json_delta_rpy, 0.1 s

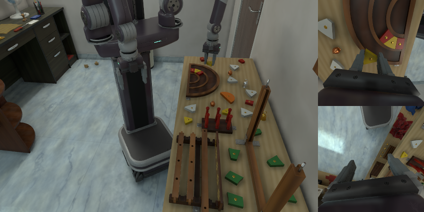R 325 -128 233, 0 0 -100, 0 100 0, 94. L 113 435 82, -1 0 -100, -76 -65 0, 38. Base. Camera 1078 -322 745, -71 29 -65, 41 91 -4

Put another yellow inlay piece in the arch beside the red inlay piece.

{"left": {"position": {"x": 9.1, "y": -15.3, "z": -1.2}, "rotation": {"roll": 0.1, "pitch": 0.2, "yaw": 7.3}, "grip": 0.36}}
